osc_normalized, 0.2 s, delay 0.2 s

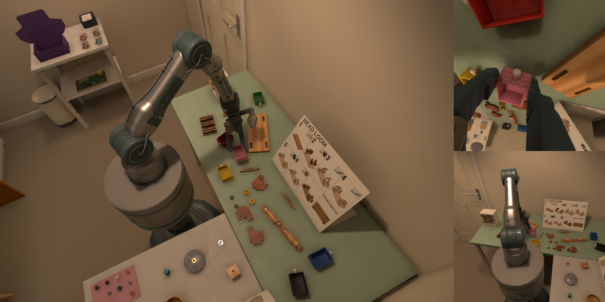R 447 -186 58, -25 -40 -88, 84 -54 0, 55. Base. Camera -147 -691 1164, 39 41 -82, 61 -78 -10

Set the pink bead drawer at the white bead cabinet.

[-0.001, 0.001, 0.012, 0.000, 0.000, 0.000, -0.01, 0.000, 0.000, 0.000]
